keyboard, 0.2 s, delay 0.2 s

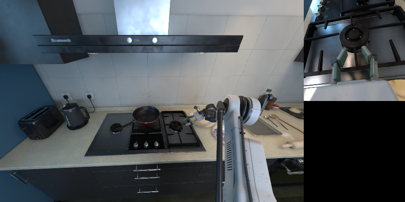R 322 664 717, -80 59 -3, -4 0 100, 45. Base. Camera 726, 0 51 86, 100 0 0

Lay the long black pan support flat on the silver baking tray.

> a1 f10
